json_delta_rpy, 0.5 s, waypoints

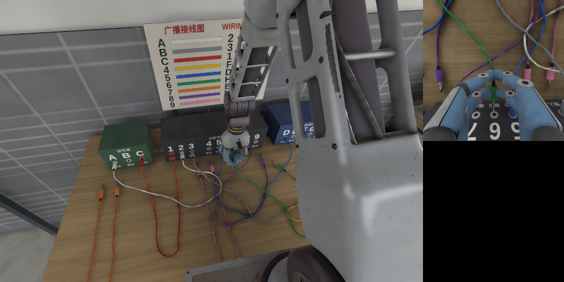R 685 17 51, -6 0 -100, -2 100 0, 0, tips 18 -3 146, 18 6 147, -18 10 144, -18 -11 144. Base. Head -10 47. Camera 251 176 637, 67 -12 -73, -17 -99 0

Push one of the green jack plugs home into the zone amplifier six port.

{"arm": {"position": {"x": 6.8, "y": 2.1, "z": -0.1}, "rotation": {"roll": -0.3, "pitch": -1.5, "yaw": 1.0}, "thumb": {"thumb_x": 0.1, "thumb_y": 31.1, "thumb_z": -22.0}, "index": {"index_x": 0.0, "index_y": -43.9, "index_z": -35.0}, "middle": {"middle_x": 0.0, "middle_y": -35.7, "middle_z": -24.8}, "ring": {"ring_x": 0.0, "ring_y": 35.8, "ring_z": -23.8}}}
